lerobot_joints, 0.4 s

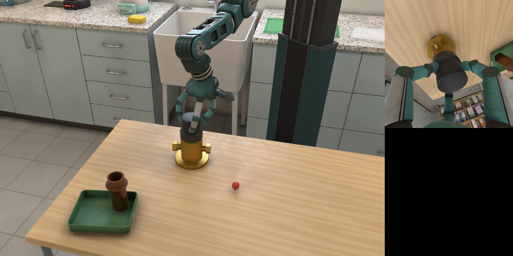R joints -19 57 27 10 -105 27, 604 183 998, 27 -4 -96, 95 -11 27, 51, tips 0 -32 151, 30 17 152, -31 18 151. Torso joints 828. Base. Camera 1137 949 1603, -47 -68 -55, -82 58 -1
{"j1.pos": -19.2, "j2.pos": 56.5, "j3.pos": 27.0, "j4.pos": 10.2, "j5.pos": -105.4, "j6.pos": 26.9, "grip.pos": 35, "thumb_x.pos": 0.0, "thumb_y.pos": -31.8, "thumb_z.pos": 150.5, "index_x.pos": 30.0, "index_y.pos": 17.3, "index_z.pos": 151.5, "middle_x.pos": -30.7, "middle_y.pos": 17.7, "middle_z.pos": 151.4, "t1.pos": 827.6, "forward.pos": 0.0, "left.pos": 0.0, "turn_left.pos": 0.0}

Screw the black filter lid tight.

{"j1.pos": -18.6, "j2.pos": 56.7, "j3.pos": 25.7, "j4.pos": 23.5, "j5.pos": -87.7, "j6.pos": 76.1, "grip.pos": 25, "thumb_x.pos": 0.0, "thumb_y.pos": 5.2, "thumb_z.pos": 130.5, "index_x.pos": -18.0, "index_y.pos": -9.7, "index_z.pos": 113.5, "middle_x.pos": 17.2, "middle_y.pos": -9.7, "middle_z.pos": 114.2, "t1.pos": 827.5, "forward.pos": 0.1, "left.pos": 0.0, "turn_left.pos": 0.0}
